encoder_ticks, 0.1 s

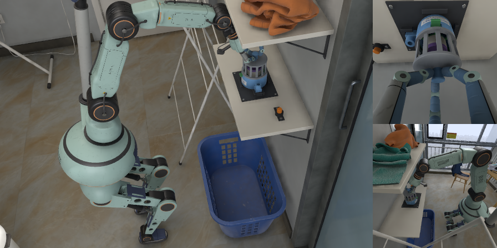R joints -1 6 90 0 41 -55, 581 6 145, 52 1 -85, 48 82 30, 19, tips 0 -11 144, 16 14 145, -18 11 146. Torso joints 154. Base. Camera 134 -1226 1245, 8 66 -75, 97 -21 -9
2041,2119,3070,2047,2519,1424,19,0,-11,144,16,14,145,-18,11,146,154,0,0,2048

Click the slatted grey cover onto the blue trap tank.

2041,2120,3068,2045,2526,1427,4,0,-4,141,5,3,140,-4,3,139,154,0,0,2048
